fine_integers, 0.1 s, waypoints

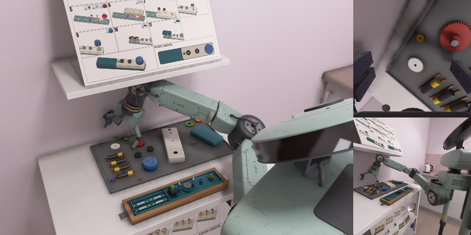R 817 -82 910, 36 13 -92, -90 -22 -39, 115. Base. Camera 38 475 1611, 56 -62 -55, -73 -68 1
81741,-8244,91003,-21990,17130,-2983,11530,0,0,0

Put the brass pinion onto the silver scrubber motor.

81816,-9833,90767,-16962,22189,-1724,11542,-4,6,0
